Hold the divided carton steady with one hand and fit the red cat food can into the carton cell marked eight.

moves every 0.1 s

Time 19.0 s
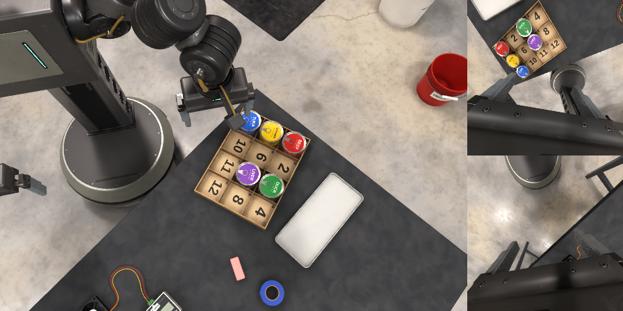C570 R386683290500600500598500520110e329589323 L494661327500600500402500480110e487591391

hold
R508502502501504497500 L504503501499500500500
R520505504502511493460 L511508502498499499474e502501507
R534509506504518489460 L520515504497499499500e507505511
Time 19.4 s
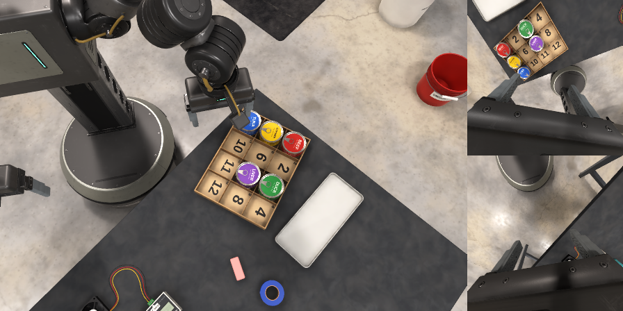C570 R391684292506600501599494510089e329590320 L497663328501600498402500479089e488592392

R546511507505524485460 L526521505496499499500e515512513
R553513508506528483460 L531525506495499499500
R556513509506529482460 L533526506495498499500
R555513509506529481460 L533525507495498498500
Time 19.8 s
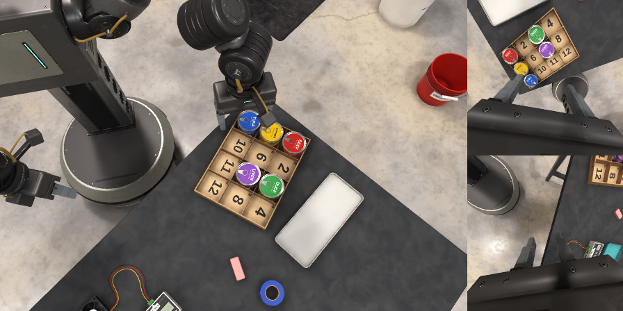C570 R412689295530595503592472472031e331599310 L509673330502600492403500477084e495598397

R555512508506530481461 L532525507495498498500
R554512508508529481500 L532525507494499498500
R555512508511527481500 L533526507494499498500
R555512508515525480500 L533526507495498498500
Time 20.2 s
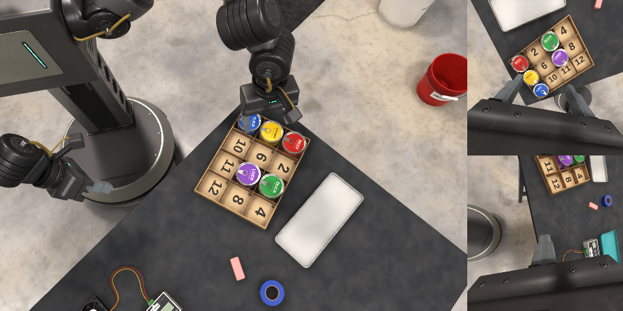C570 R434694298553585498564459435000e337611303 L523684333504599484403500475084e503609404

R554512509518523480500e518540483 L533525506495498498500
R553511509519522480500 L531526505495498498500
R553511509519522480500 L529527506495498498500
R553511509519522479500 L527530506495498499500
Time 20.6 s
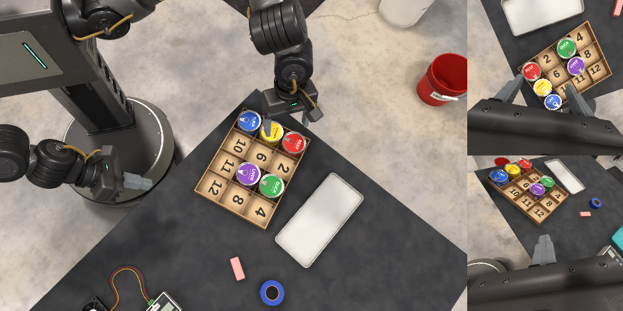C570 R456699302574568499529467410000e345628297 L535695336507597477404500472084e510620409

R550513508519522479500 L523531505495499499500
R544517506519520481500 L518531503
R539521505518517482500 L514531503498499499500
R531522504516513485500 L510527502498499499500
